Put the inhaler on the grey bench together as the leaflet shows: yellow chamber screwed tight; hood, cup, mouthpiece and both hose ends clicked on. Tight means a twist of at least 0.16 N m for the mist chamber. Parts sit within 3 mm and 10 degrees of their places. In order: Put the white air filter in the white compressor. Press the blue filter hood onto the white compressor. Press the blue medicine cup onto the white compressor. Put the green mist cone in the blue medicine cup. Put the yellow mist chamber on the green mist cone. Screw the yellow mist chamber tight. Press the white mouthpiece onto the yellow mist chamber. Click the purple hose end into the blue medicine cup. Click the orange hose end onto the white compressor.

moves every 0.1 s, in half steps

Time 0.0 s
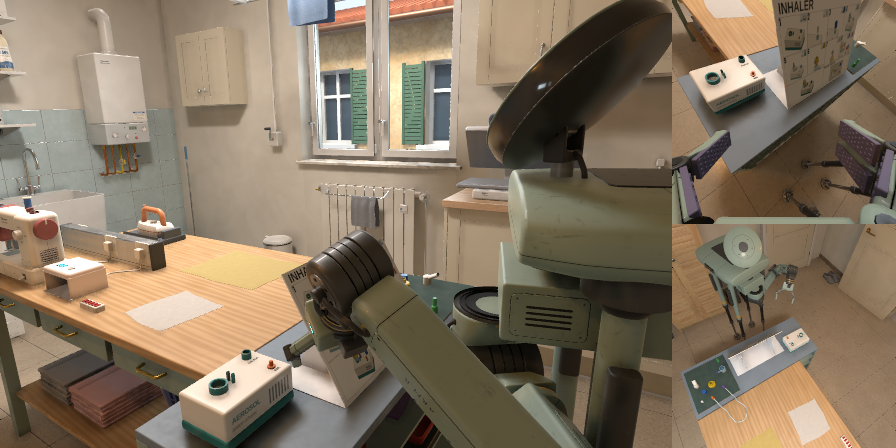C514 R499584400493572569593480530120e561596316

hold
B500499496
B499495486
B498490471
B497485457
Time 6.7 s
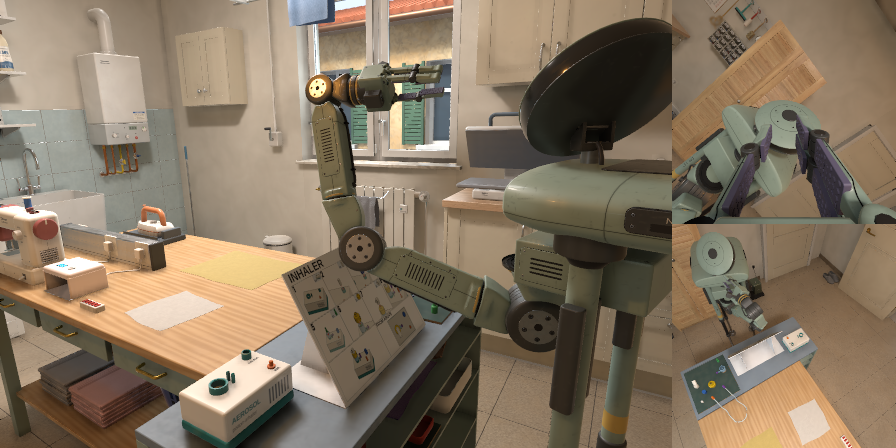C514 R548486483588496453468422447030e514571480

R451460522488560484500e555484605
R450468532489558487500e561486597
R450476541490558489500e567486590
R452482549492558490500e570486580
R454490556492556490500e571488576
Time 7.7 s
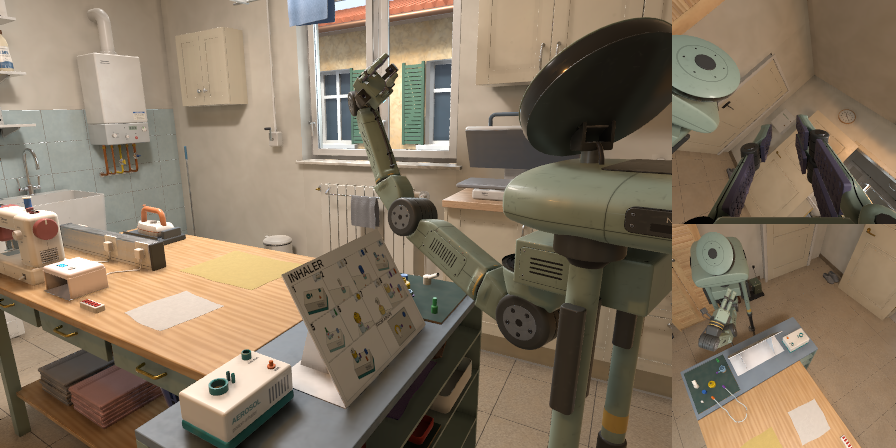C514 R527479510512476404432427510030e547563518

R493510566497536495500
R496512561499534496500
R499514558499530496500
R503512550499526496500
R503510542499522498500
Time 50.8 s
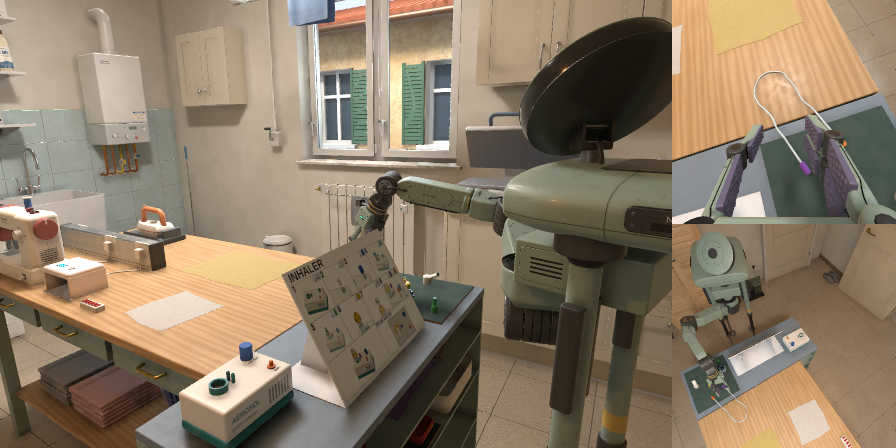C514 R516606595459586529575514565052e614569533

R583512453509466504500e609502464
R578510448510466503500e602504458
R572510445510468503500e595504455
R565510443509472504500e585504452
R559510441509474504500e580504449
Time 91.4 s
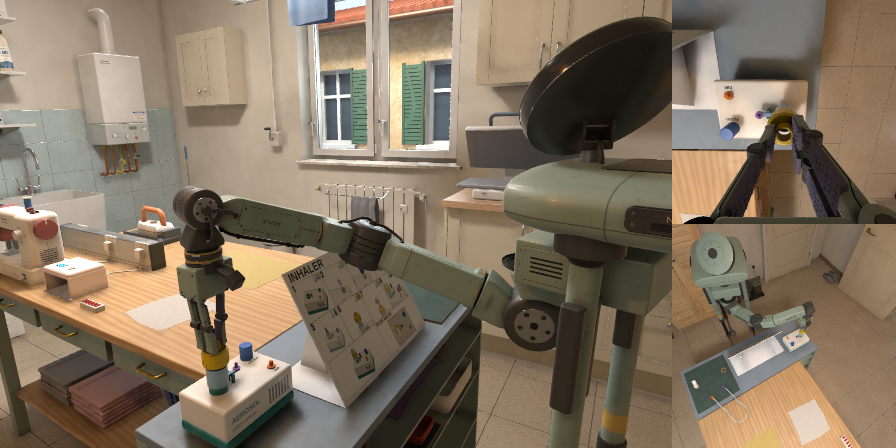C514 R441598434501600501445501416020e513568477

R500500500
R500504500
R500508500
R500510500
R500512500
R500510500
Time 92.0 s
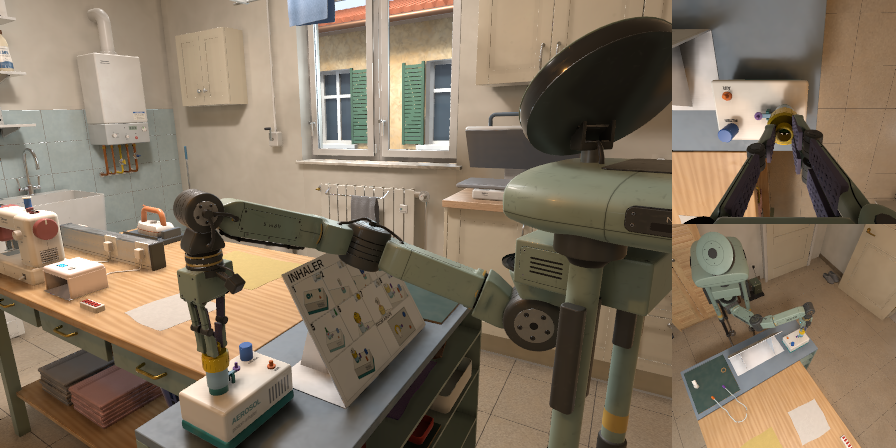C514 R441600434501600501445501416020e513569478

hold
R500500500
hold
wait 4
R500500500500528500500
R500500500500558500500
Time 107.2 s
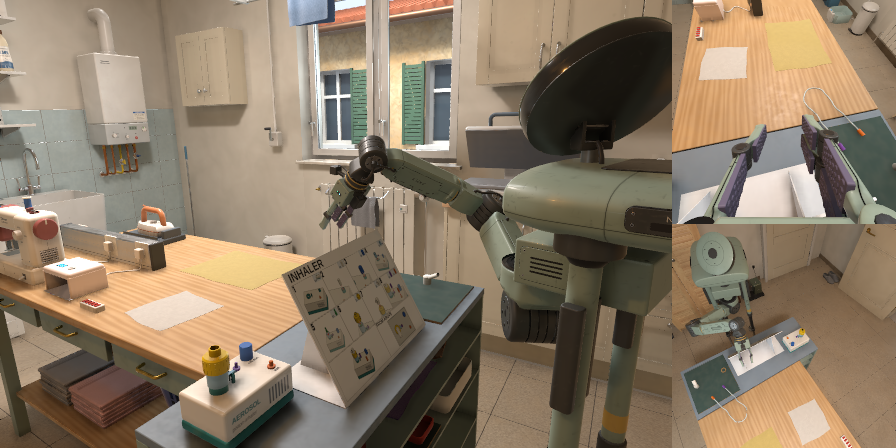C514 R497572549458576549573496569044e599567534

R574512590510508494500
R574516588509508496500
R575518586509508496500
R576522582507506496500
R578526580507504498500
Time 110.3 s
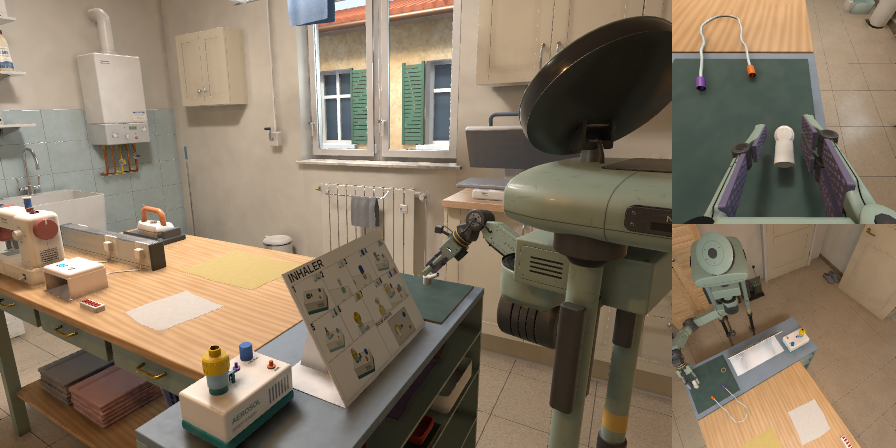C514 R576630606445576535554500584044e652622515

R500534500
R500522500
R500510500
hold
hold
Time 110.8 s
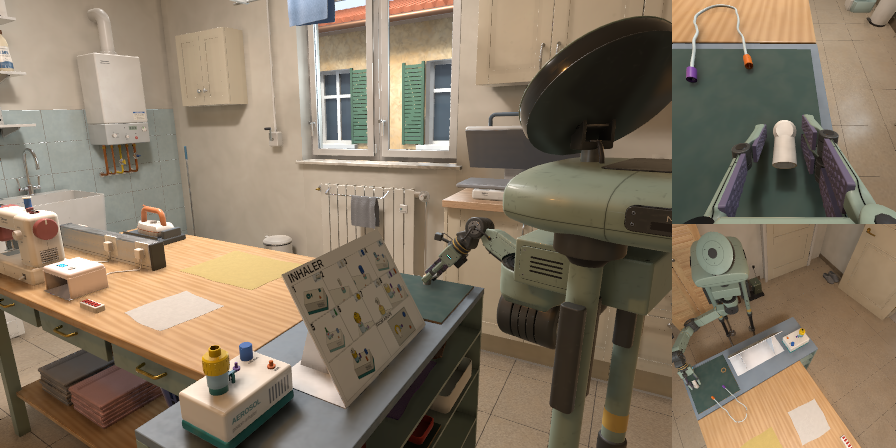C514 R575636606445576535554500584044e652625513

R500500500500500500460
R500500500500500500460
R500500500500500500460
R500500500500500500463
hold
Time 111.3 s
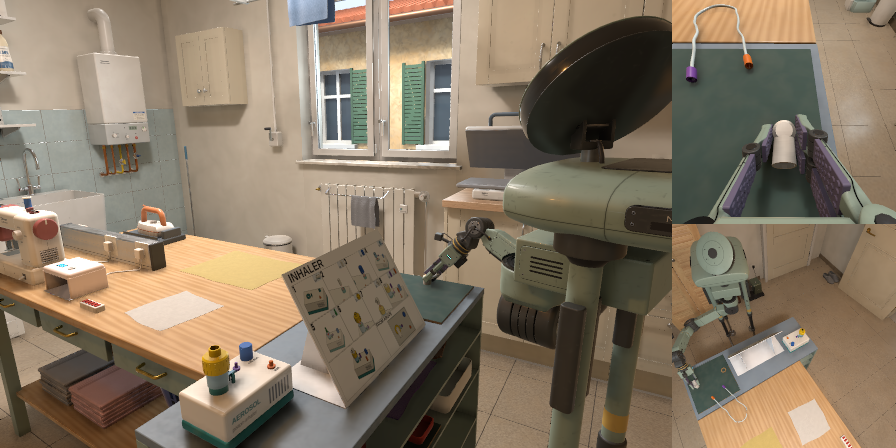C514 R575637606445576535554500584028e652625513

hold
hold
hold
R500498500
R500492500
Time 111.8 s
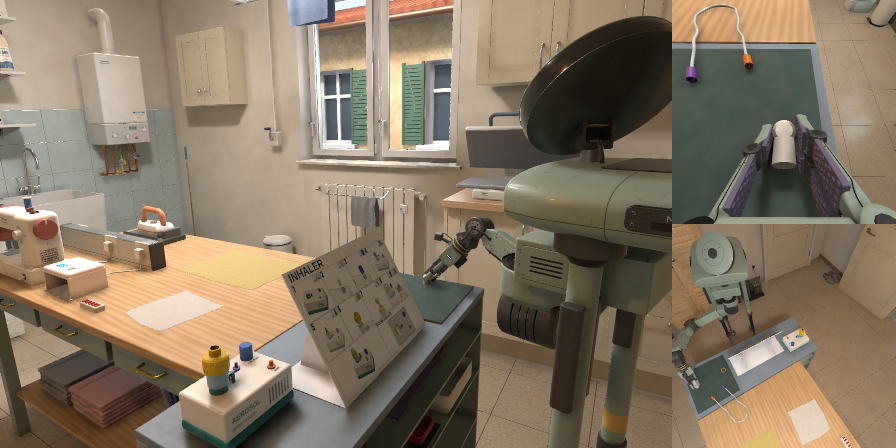C514 R575636606445576535554500584027e652625513

R500482500
R500472500
R500466500
R500472500
R500482500
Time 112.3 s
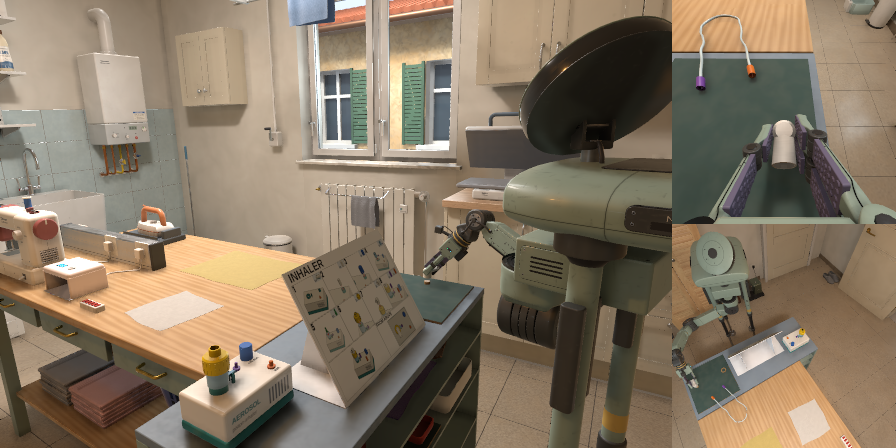C514 R576630606445576535554500584027e652621515

hold
hold
hold
R494488498500502500500
R487474495500504500500
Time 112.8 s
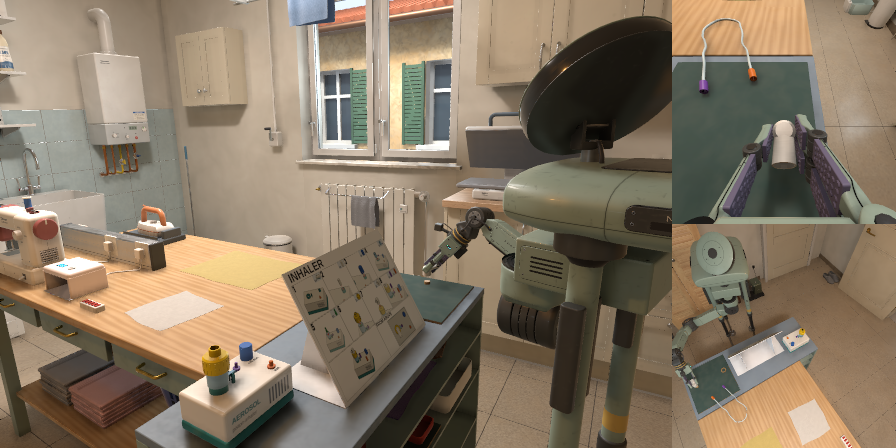C514 R575628606445576535555500584027e652620515

R467452483501506496500e492478514
R449438474502510494500e489466520
R432428466502512494500
R425424464502514494500
R421424461502514494500
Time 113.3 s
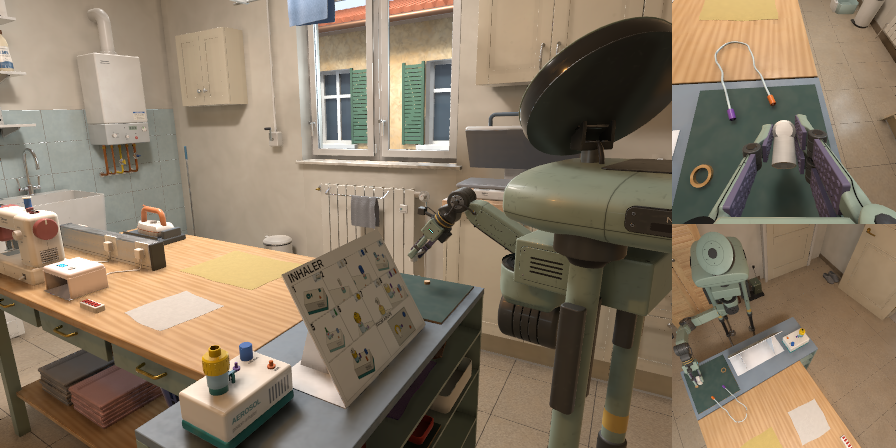C514 R562613600452577541562497578027e649610521

R418424460502514494500
R418424460502514494500
R420428458502514494500
R417430453501514496500
R418434450503510497500
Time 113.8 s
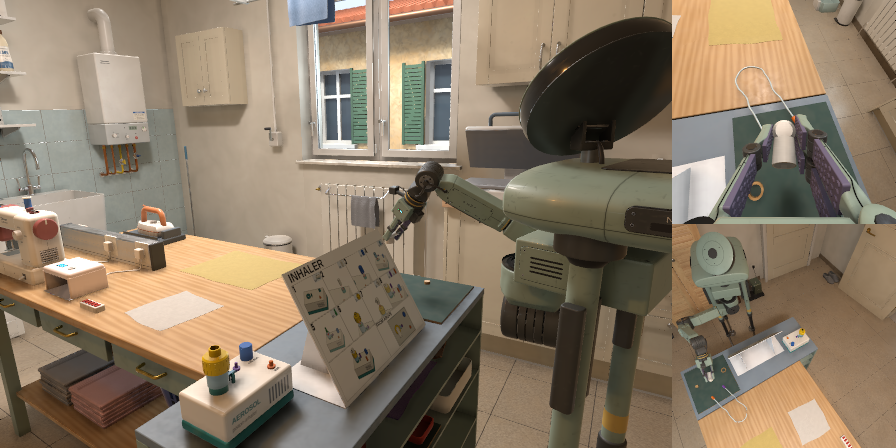C514 R539592587463579548572492569027e636590529

R420440444501506496500
R420444436501504498500
R421452432501500498500
R420456425e433456511
R423462422498494499500
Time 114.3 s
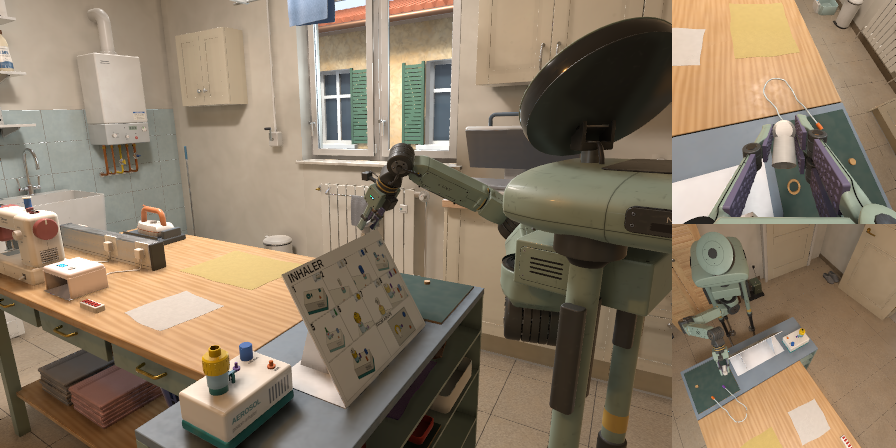C514 R518578569465579550573490568027e620575533

R422466418496492499500
R425472414496490501500
R426476410496488501500
R429480409496486501500
R427480407497484503500
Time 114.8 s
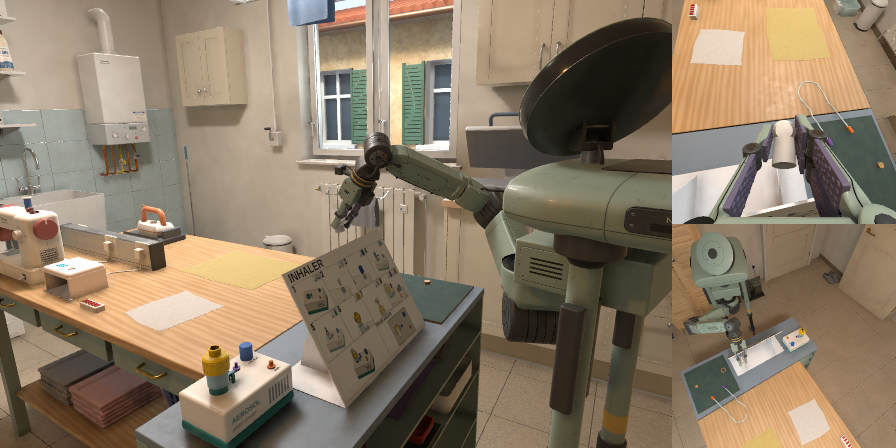C514 R499572547460581543566492575027e603565533

R430486403497482503500e438488500
R434488404497480505500e438490498
R434494404495478505500e439492496
R435494400495478505500
R437496401497480505500
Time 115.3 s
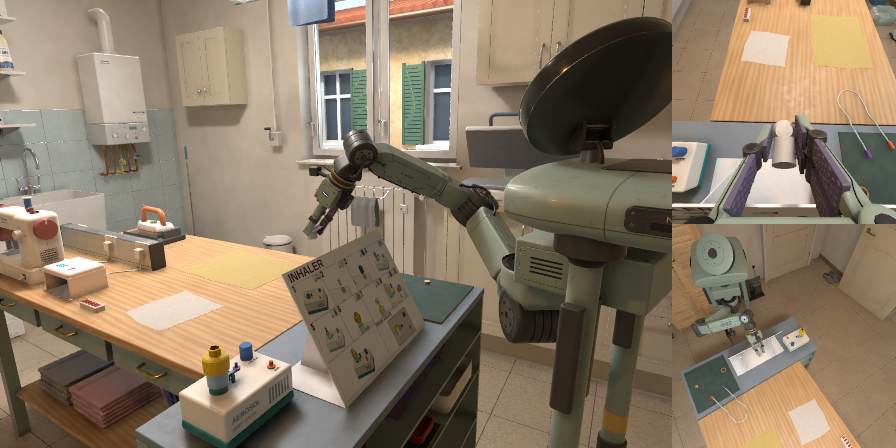C514 R482569521451581533552497585027e588562532

R436498398498480508500
R438500399498482508500
R438502397498482506500e430496484
R441502396498484506500e411516485
R440506397498486506500e412518481
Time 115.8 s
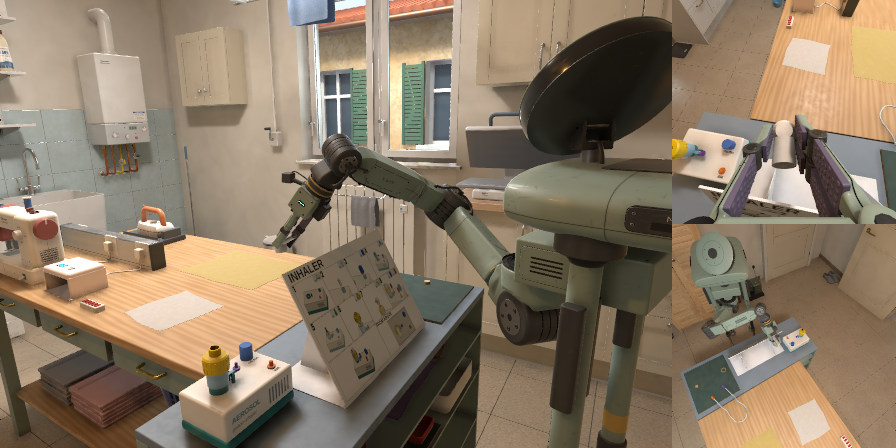C514 R466569494442578523538501592027e569561528

R442508398500490508500e423502471
R447510395500492506500
R449514394500494506500e420500458
R451520394e409514453
R457526398499504502500e415504445
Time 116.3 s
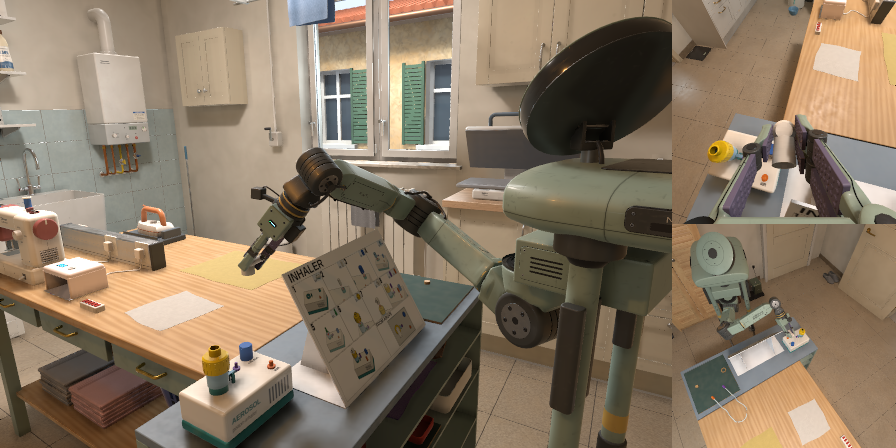C514 R452573467438576521534502594027e548562518

R463532397500510500500e424488435
R468540394502516501500e425482422
R473548400502522501500e429486417
R477552405502522501500e432494414
R481548416502520501500
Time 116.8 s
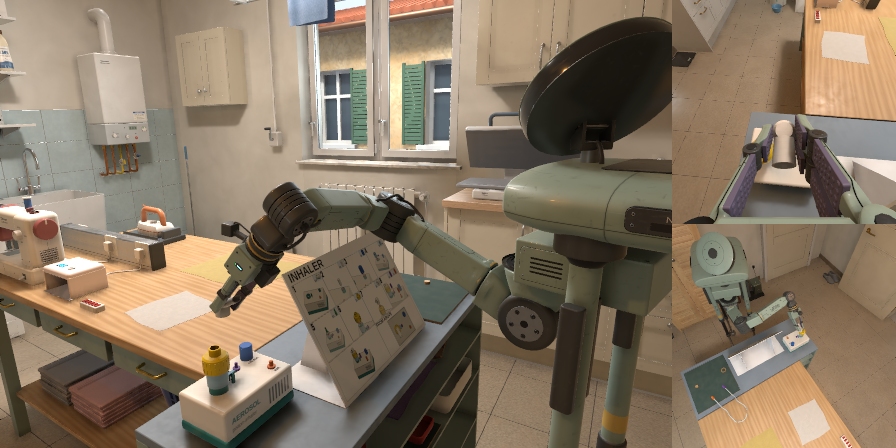C514 R445585441443575532549500587027e529559498

R485544432500516500500
R488538451500510500500
R494532474500506500500
R498524491
R500512500
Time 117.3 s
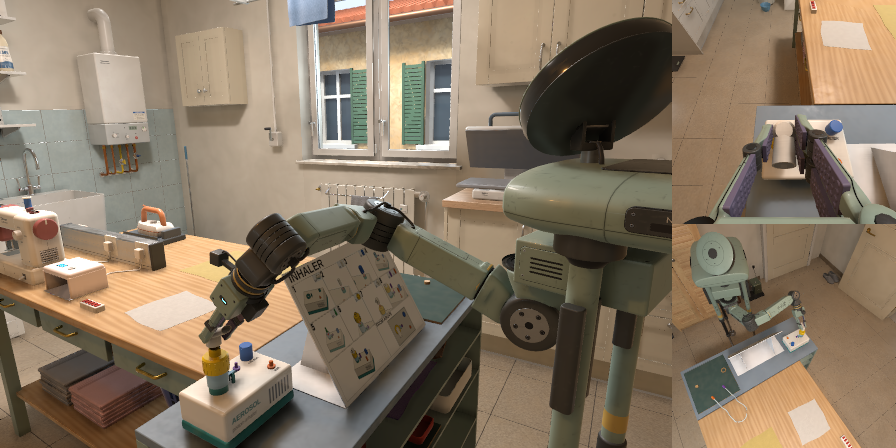C514 R443593432445575537556500583027e521561487

hold
hold
hold
R500502500
R500506500
R500510500499498498500
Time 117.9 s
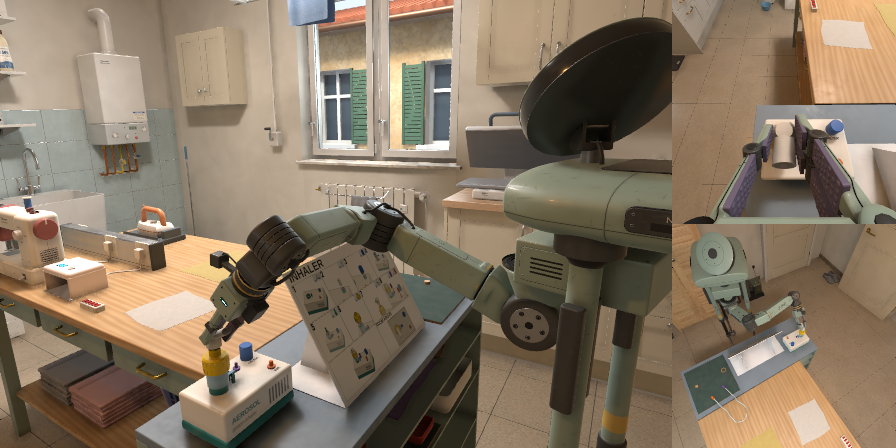C514 R443594433445575536555500583027e521561488

R500512500
R500512500500500500500
R501512498
R500514500
R500516500
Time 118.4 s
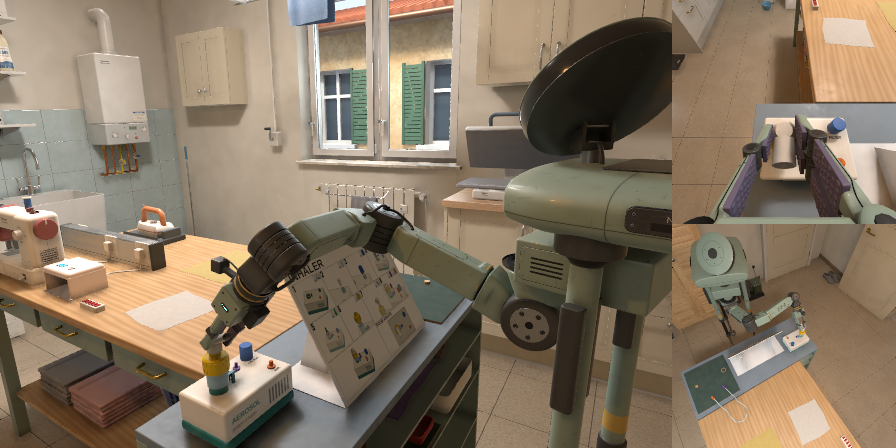C514 R443597433445575536555500584027e521562488

R500516500
R500516500
R500520500
R500522500
R500524500
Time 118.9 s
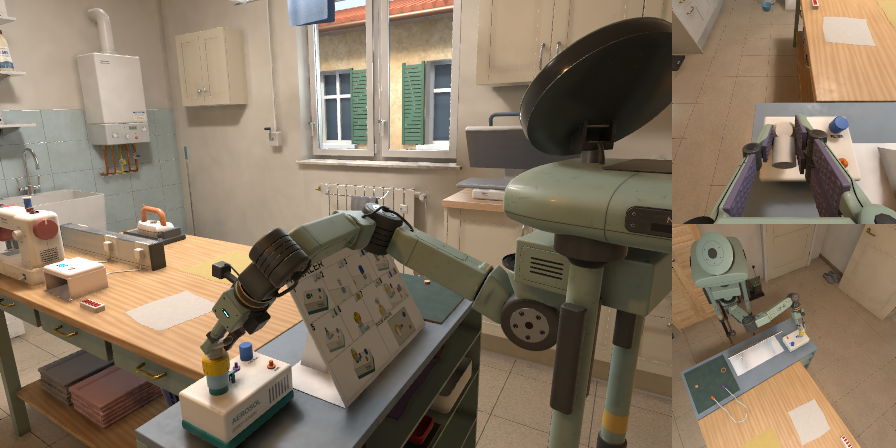C514 R443599432444575536555500583027e521563489

R500524500
R500528500
R498502499499500498500
hold
hold
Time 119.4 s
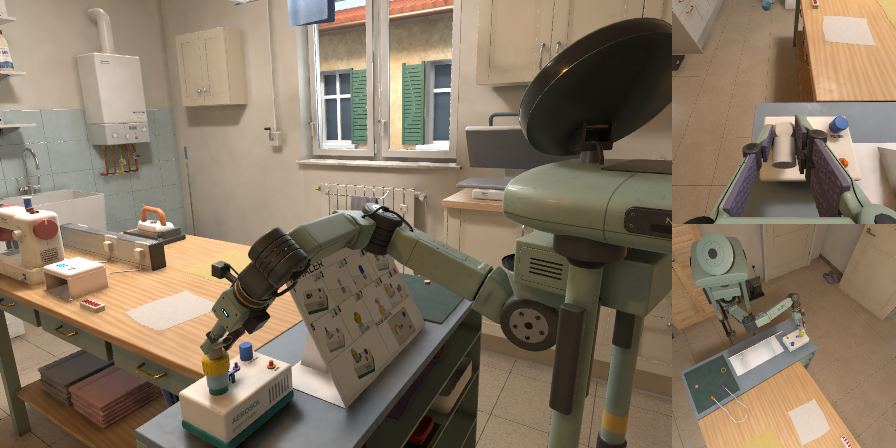C514 R443599433445575536555500583027e521563489

R500502500
hold
hold
R500500500499500498500
R500498500
R500496500
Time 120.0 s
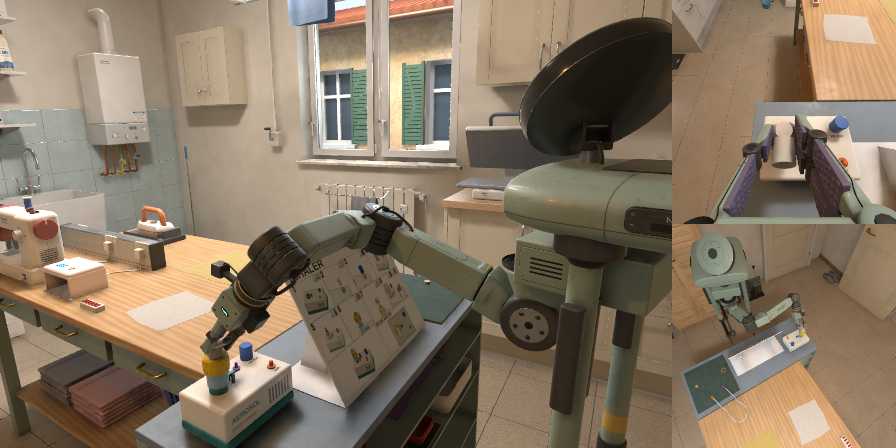C514 R443599433445576536555501583027e521563489

hold
hold
R500498500500500500512
hold
hold
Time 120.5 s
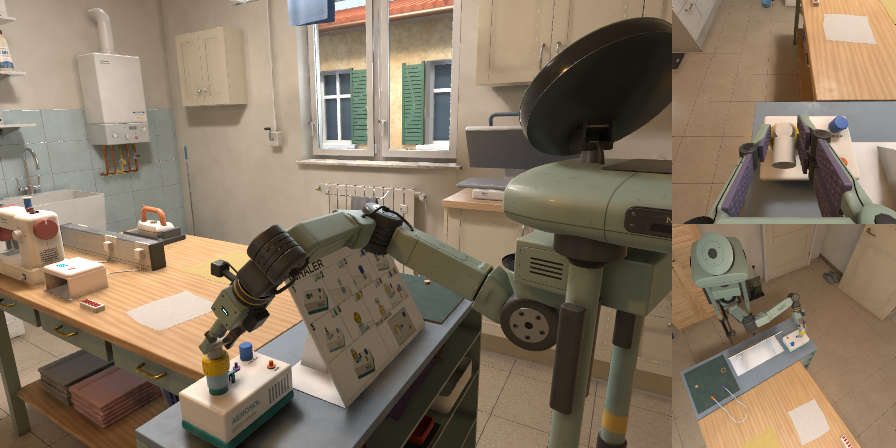C514 R443598433446576535555501583037e521563489

hold
hold
hold
R500492500
R500480500
R500460500
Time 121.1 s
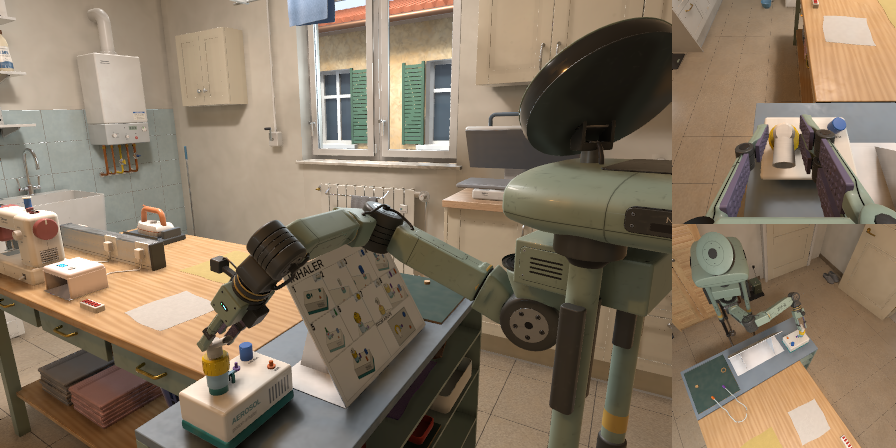C514 R443596433446576536555500583039e521562488

R500436500
R505418514496494501492
R510412540487488503500
R513418568480484505500
R514422582478482507500
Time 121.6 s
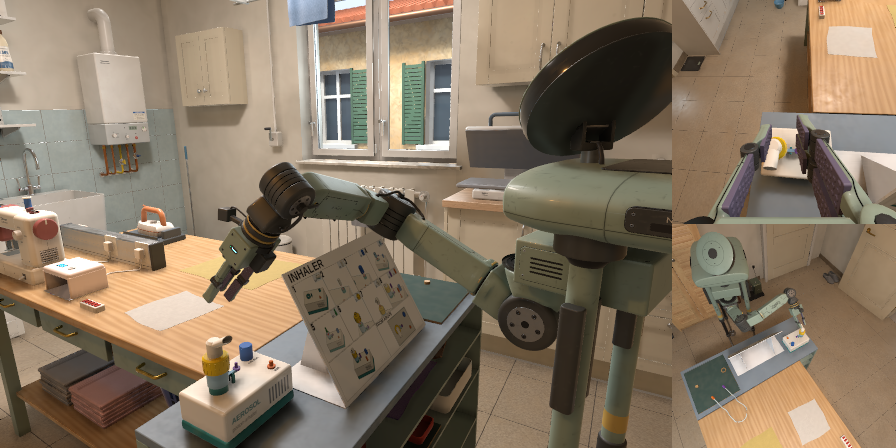C514 R444577440442577525549508587031e529557496

R516432587481484508500e557518583
R519440592488490507500e552518569
R520452596491496504500
R522468590494500500500
R519486584496502501500
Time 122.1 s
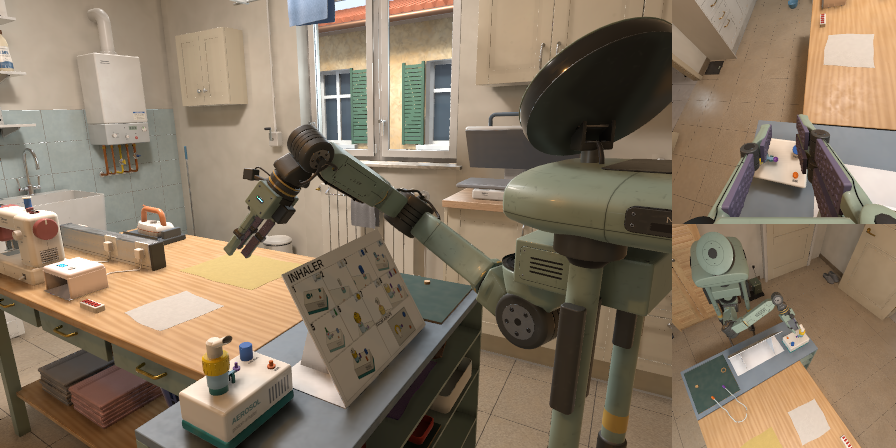C514 R450562465437577511541521589031e542560513

R516504566498502501500
R509518544
R505520522
R500516506
hold
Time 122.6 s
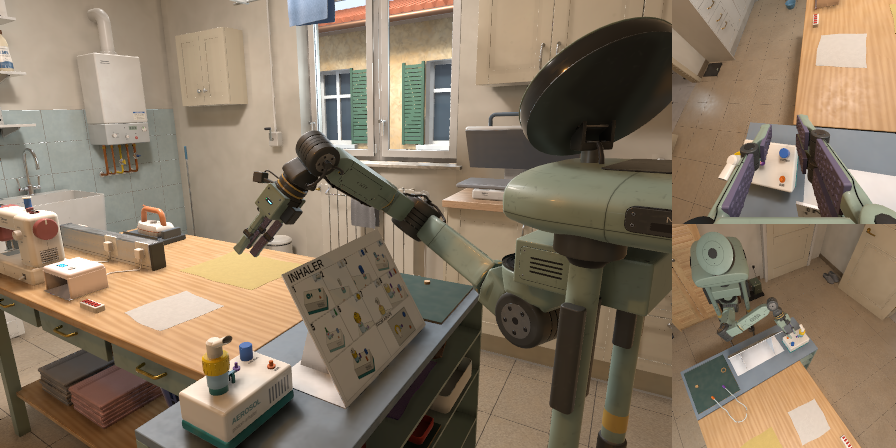C514 R452566473437577511542522588031e548565519

R500502500
R500500500498500499500
hold
B500499500
B502496501
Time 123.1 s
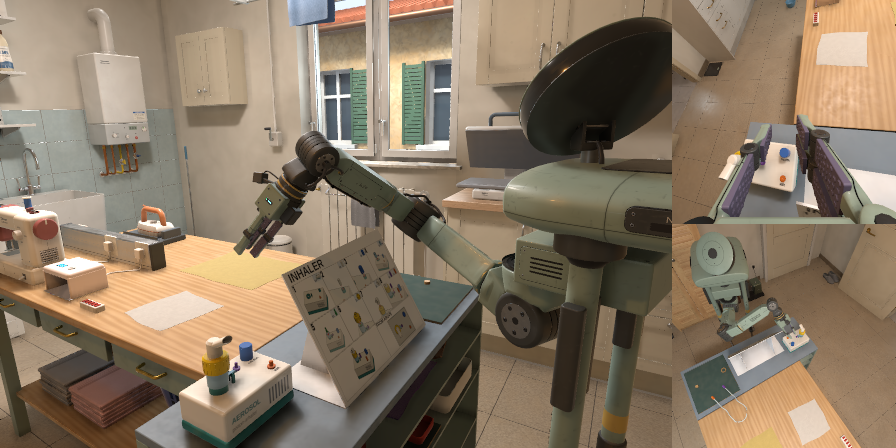C514 R452566473437577510542523588031e548565520

B504491503
B506485505
B507480506
R502498501 B509476507
B510473508
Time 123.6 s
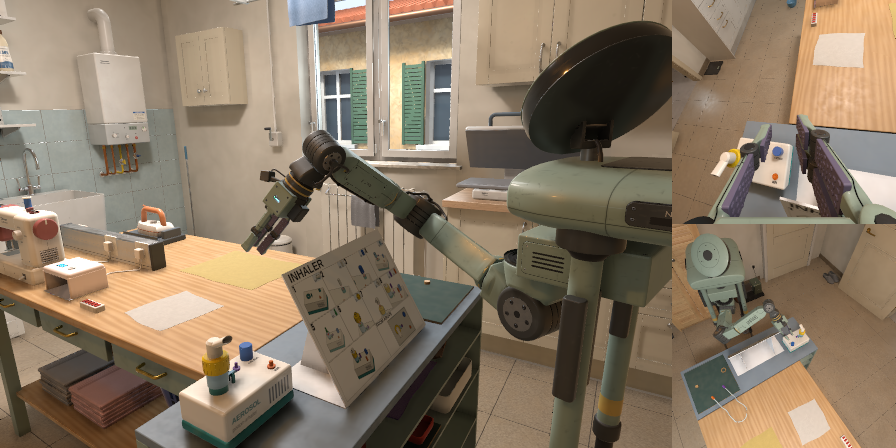C514 R455566479437577509540523589031e550565526

B512469509
B514464511
B515462512
B516459513
B517457513
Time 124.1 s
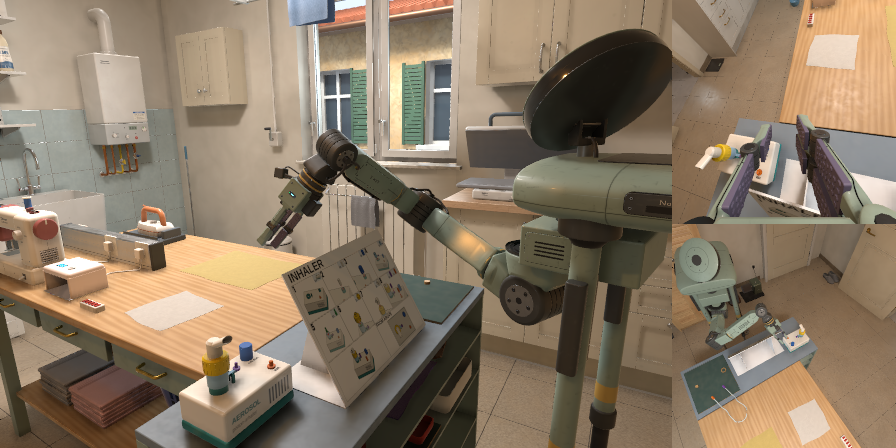C514 R461566488436577507537522590031e554565540

B517455513
B518455513
B518455513
B517456514
B517456514
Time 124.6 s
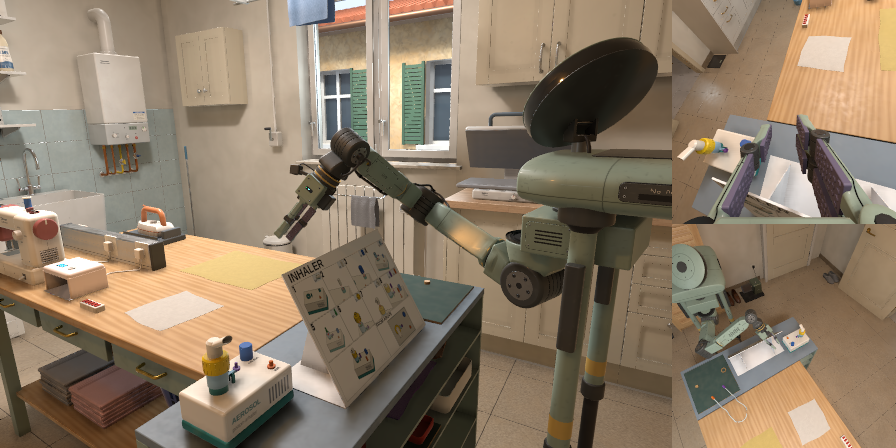C514 R468566503436577504532523592031e559565559

B517457513
B516458512
B515462511
B513465511
B512469510
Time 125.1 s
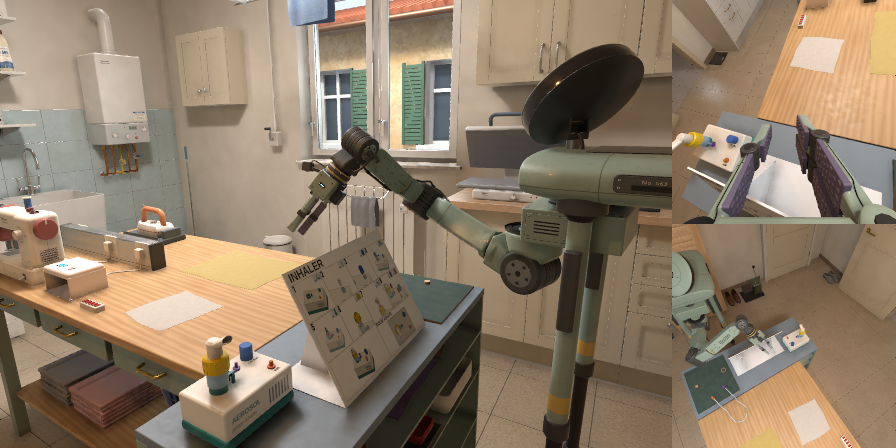C514 R475566516436577501528523593031e562565575

B511472509
B509477507
B507481505
B505486504
B504490503
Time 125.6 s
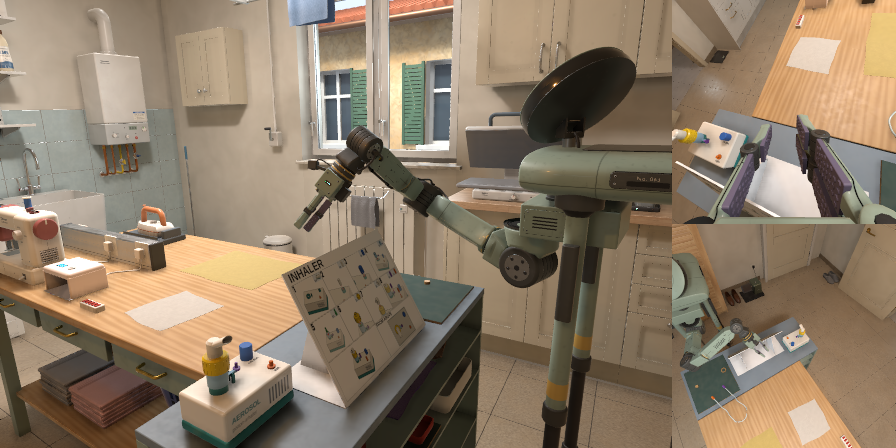C514 R477566523436577499526523594031e564565585

hold
hold
hold
hold
hold
